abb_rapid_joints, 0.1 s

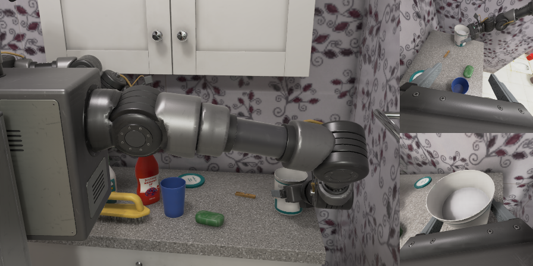R joints 15 82 -63 79 20 21 -101, 503 -625 69, 85 28 -44, 32 -95 0, 94. L joints 91 -4 -90 82 -39 7 -94, 480 -253 276, -7 -78 -62, -100 9 0, 110. Torso joints 778. Camera -600 -401 669, 94 5 -35, 4 -100 -1
T_ROB_R: MoveAbsJ [15.4,81.9,-63.0,79.0,20.2,21.3,-100.7], vmax, fine, tool0;
T_ROB_R: g_MoveTo 94.5;
T_ROB_L: MoveAbsJ [91.0,-4.2,-89.6,82.5,-38.6,7.1,-94.3], vmax, fine, tool0;
T_ROB_L: g_MoveTo 110.0;
Set_torso [778.2];

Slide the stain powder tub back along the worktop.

T_ROB_R: MoveAbsJ [15.0,81.0,-63.1,78.1,21.1,21.4,-100.6], vmax, fine, tool0;
T_ROB_R: g_MoveTo 90.6;
T_ROB_L: MoveAbsJ [91.0,-4.1,-89.6,82.8,-38.6,7.0,-94.2], vmax, fine, tool0;
